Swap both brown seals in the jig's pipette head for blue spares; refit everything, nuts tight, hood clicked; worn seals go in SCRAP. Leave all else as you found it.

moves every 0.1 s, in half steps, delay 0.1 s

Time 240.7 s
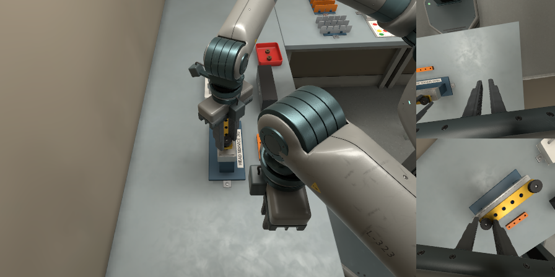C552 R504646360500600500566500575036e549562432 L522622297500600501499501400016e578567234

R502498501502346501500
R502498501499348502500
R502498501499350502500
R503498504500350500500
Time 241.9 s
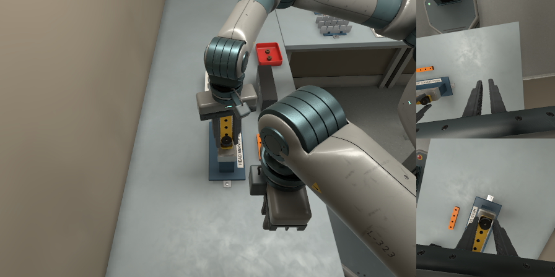C552 R505646360500600500404500471036e543578436 L522622297500600501499501400016e578567234

R502498501499350502500
R504498502499350502500
R503498504500350500500
R503498504502350501500
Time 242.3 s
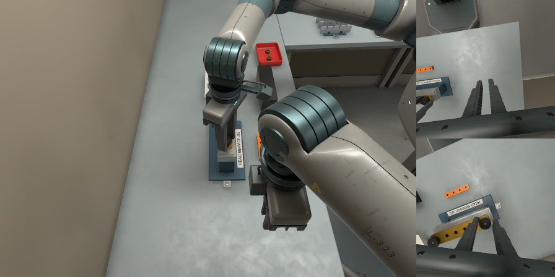C552 R505646360500600499459499409036e542582437 L522622297500600501499501400016e578567234

R502498501502350501500
R502498501500350500500e497516494
R502498501500360500500
R501498503500402500500
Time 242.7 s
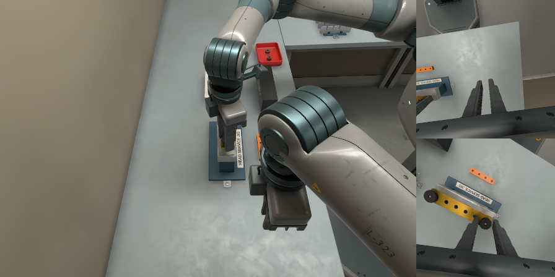C552 R505646360500600500551500414036e542586436 L522622297500600501499501400016e578567234

R504498502499446502500
hold
hold
hold
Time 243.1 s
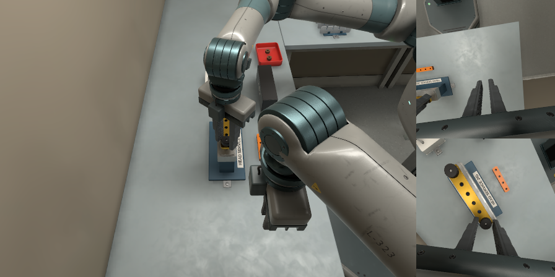C552 R505646360500600500576500436036e542586436 L522622297500600501499501400016e578567234

R502498501500508500464
R502498501500548500500
R502498501500594500500
R501498503500628500500
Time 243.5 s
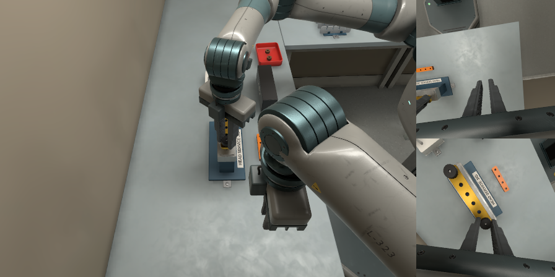C552 R505646360500600500572500431026e542586436 L522622297500600501499501400016e578567234

R502498501500644500500
R502498501500648500500e503482495
R502498501500650500500
R502498501498650499500
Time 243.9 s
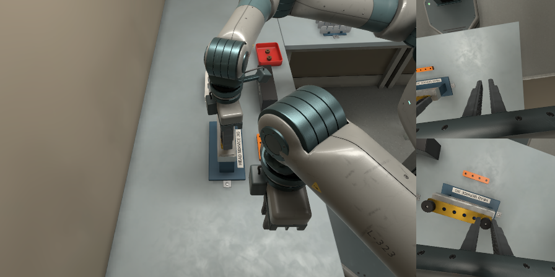C552 R505646360500600500505500400026e542584437 L522622297500600501499501400016e578567234

R502498501498650499500
R502498501498650499500e504480493
R502498501498650499500
R502498501498650499500
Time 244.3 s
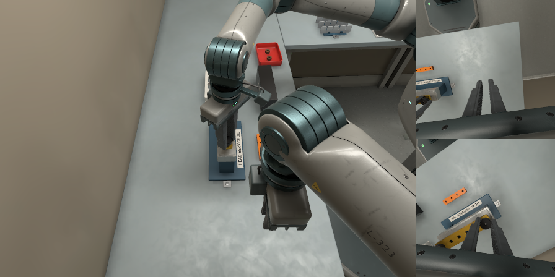C552 R505646360500600500428500431026e543581437 L522622297500600501499501400016e578567234

R502498501500650500500
R500498500500650500500e508474490
R500498500498652499500
R500498500498652499500
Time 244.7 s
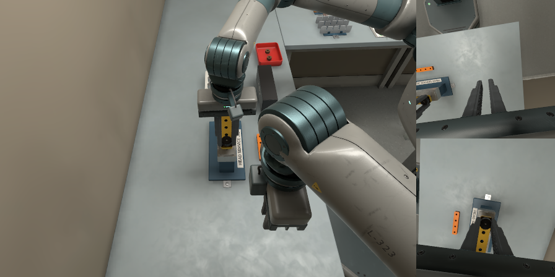C552 R505646360500600500400500509026e544576436 L522622297500600501499500400016e578567234

R500498500498650499500
R500498500500650500500
R500498500500650500500
R500498500499652502500e510468485
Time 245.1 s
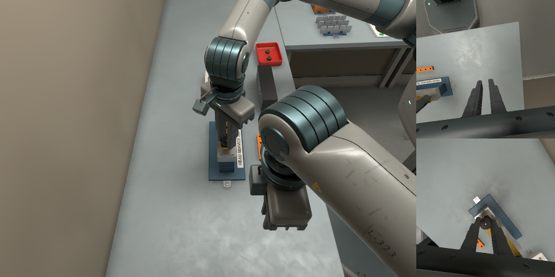C552 R505646360500600500441500581026e545572435 L522622297500600501499501400016e578567234

R500498500499654502500
R499498502499656502500
R499498502500656500500
R499498502500658500500e515462476
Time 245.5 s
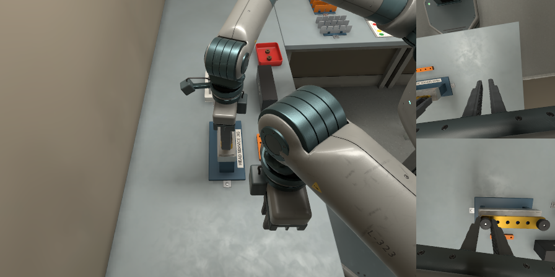C552 R505646360500600500524500597026e547566433 L522622297500600501499501400016e578567234

R499498502500658500500
R499498502500658500500
R499498502502658501500
R501498503502646501500
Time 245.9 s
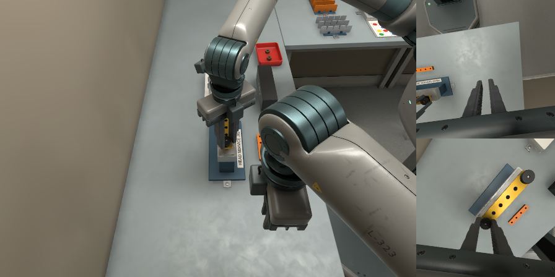C552 R505646360500600500591500542026e550559430 L522622297500600501499501400016e578567234

R501498503500604500500
R501498503500556500500
hold
hold
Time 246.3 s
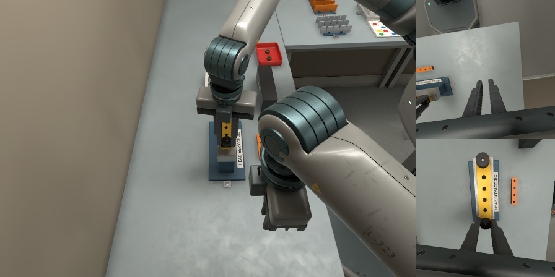C552 R505646360500600500598500478026e553554426 L522622297500600501499501400016e578567234

hold
R501498503500500500515
hold
hold
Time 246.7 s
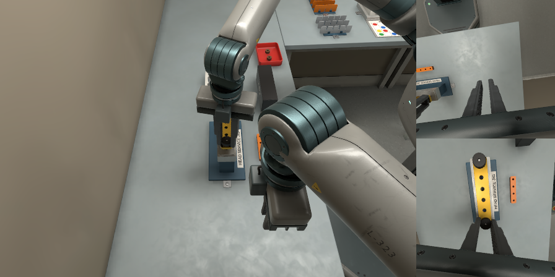C552 R505646360500600500597500475027e553554426 L522622297500600501499501400016e578567234

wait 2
R504496502
R502492501
R502470501500494500500
R501442503500486500500
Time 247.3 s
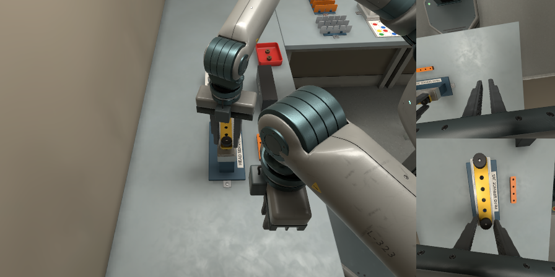C552 R505646360500600500597500475041e553554426 L522622297500600501499501400016e578567234

R499426518500456500500
R497432544500416500500
R491452575500380500500
R487474600500362500500
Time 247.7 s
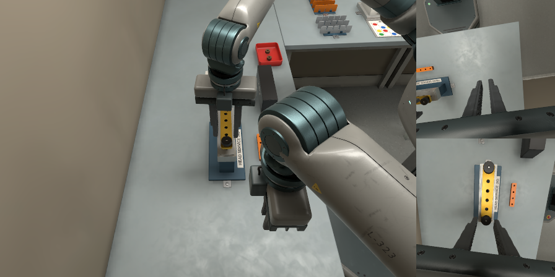C552 R504636362500600500600500496041e554552429 L522622297500600501499501400016e578567234

R483490614500356500500
R483496618500358500500
R483498618500360500500
R484498617499362502500
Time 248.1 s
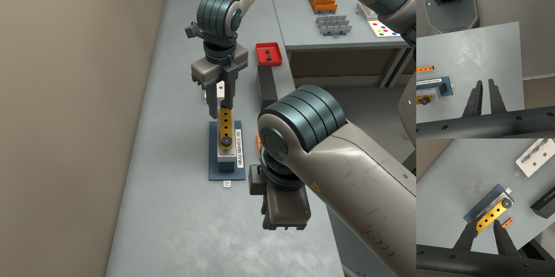C552 R501633379500600500573500569041e553557447 L522622297500600501499501400016e578567234

R484500617500364500500
R483500614502366501500
R484500612502368501500
R484500609499370502500
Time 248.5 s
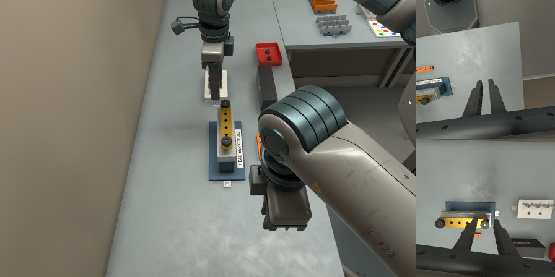C552 R498633398500600500504500600041e554564463 L522622297500600501499501400016e578567234

R486500609500370500500
R486506602500370500500
R487514595502368501500e515536552
R488526589502368501500
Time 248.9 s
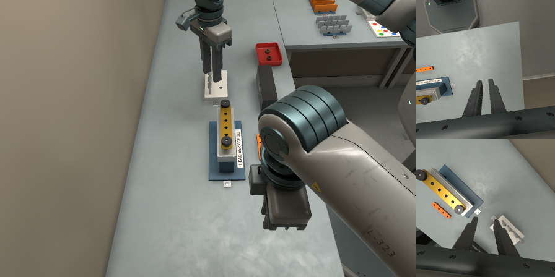C552 R496633415500600499435500576041e557571475 L522622297500600501499501400016e578567234

R488540585502368501500
R490564577500394500500
R491592570500434500500
R495608552500470500500
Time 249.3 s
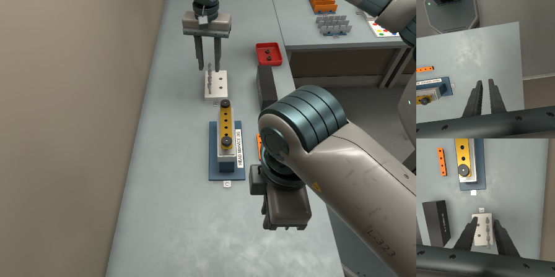C552 R493640429500600499401500514041e560578484 L522622297500600501499501400016e578567234

R498608533
R500594516
R502578505
R502554501
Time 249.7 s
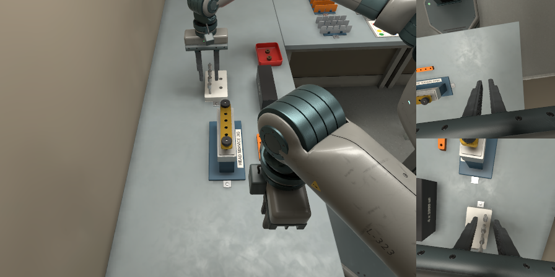C552 R492657436500600499400500501041e560588489 L522622297500600500499500400016e578567234

R502530501
hold
hold
hold
